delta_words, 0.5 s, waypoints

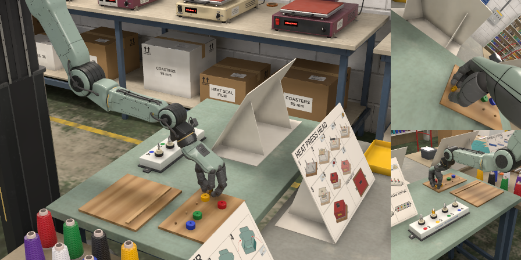R 30 959 1557, 0 100 0, 82 0 -57, 22, tips 19 36 149, 31 77 150, 9 77 150, -13 48 80. Base. Camera 988, -1 43 90, 100 2 0

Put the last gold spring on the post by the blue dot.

R right 0 close 18t500508500i500489500m500490500r500500499 B500500500
